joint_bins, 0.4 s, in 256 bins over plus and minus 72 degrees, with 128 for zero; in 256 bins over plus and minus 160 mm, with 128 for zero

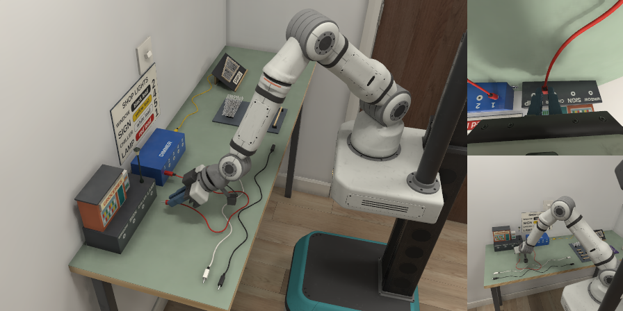R joints -42 43 111 57 -31 -29, 597 356 53, 76 10 -64, -14 99 0, 10. Torso joints 495. Camera 233 1211 971, 17 -75 -64, -97 -23 1

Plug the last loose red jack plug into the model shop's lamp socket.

129 132 121 152 123 117 0 128
